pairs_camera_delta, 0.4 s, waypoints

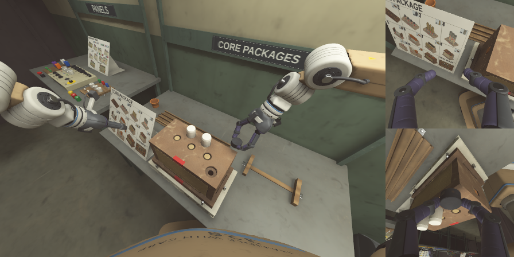R 171 47 493, -42 65 64, 12 73 -67, 33, tips 0 -23 145, 0 26 146. L -296 -8 494, 11 14 98, 98 14 -13, 50, tips 0 33 146, 0 -33 146. Base. Camera 688, 0 -68 -74

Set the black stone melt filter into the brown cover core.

R: position x=-86 y=+12 z=-53 rotation rx=-0.3 ry=-10.2 rz=-10.8 grip=-15 thumb thumb_x=+0 thumb_y=+28 thumb_z=-13 index index_x=+0 index_y=-43 index_z=-23 | L: position x=-1 y=+0 z=+0 grip=+1 index index_x=+0 index_y=+0 index_z=+0 | base forward=+0 left=+0 turn_left=+0.0
